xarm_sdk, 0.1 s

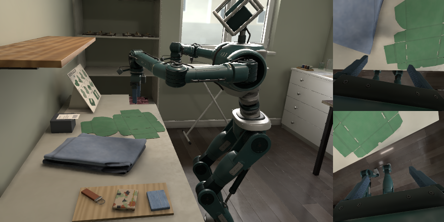R 355 -217 250, 0 0 -100, 0 -100 0, 110. L 544 88 229, 0 0 -100, 0 -100 0, 110. Base. Camera 352 1338 600, 3 -94 -33, -100 -4 4
right.set_servo_cartesian([355.5, -216.7, 249.8, 179.9, 0.0, 0.0])
right.set_gripper_position(850)
left.set_servo_cartesian([543.5, 88.1, 229.2, 179.9, 0.0, 0.0])
left.set_gripper_position(850)
base.move(0.0, 0.0, 0.0)

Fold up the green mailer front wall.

right.set_servo_cartesian([355.7, -217.0, 249.7, 180.0, 0.0, 0.0])
left.set_servo_cartesian([543.8, 87.8, 229.1, 180.0, 0.0, 0.0])
base.move(0.7, -15.5, 0.9)
